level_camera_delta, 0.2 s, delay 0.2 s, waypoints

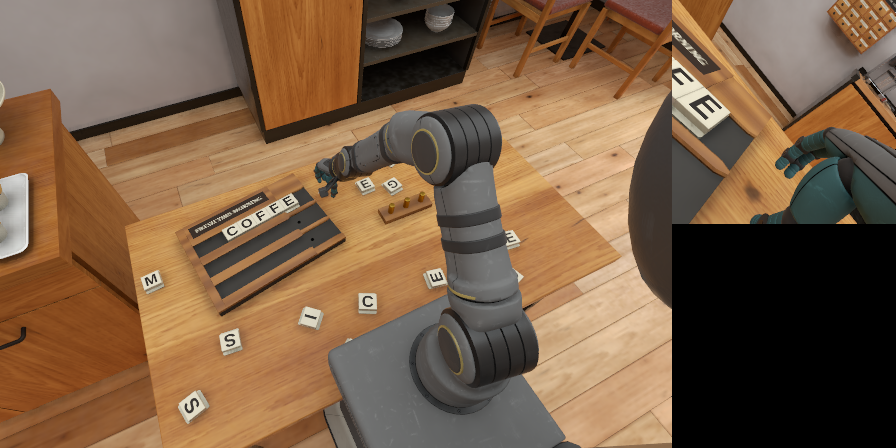R -19 742 602, 0 100 1, -51 -1 86, 47, tips 13 10 104, 20 69 105, 6 69 105. Base. Camera 794, 0 84 55, 100 0 0

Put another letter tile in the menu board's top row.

R594501531499508500499t500500500i500500500m500499500 B500500500
